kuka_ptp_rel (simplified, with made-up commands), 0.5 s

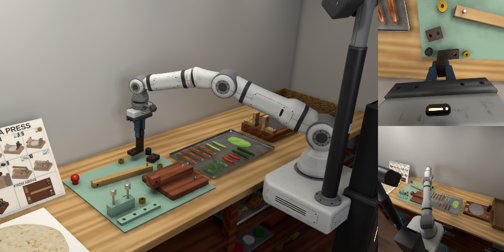R joints -27 65 39 0 75 19, 728 336 120, 0 0 -100, -13 99 0, 18. Torso joints 560. Base. Camera -616 1355 890, 66 -64 -40, -69 -73 4

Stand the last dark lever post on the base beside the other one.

PTP_REL {A1 7.06, A2 -15.51, A3 23.59, A4 -0.22, A5 -7.61, A6 -16.15}
GRIP(0.0)
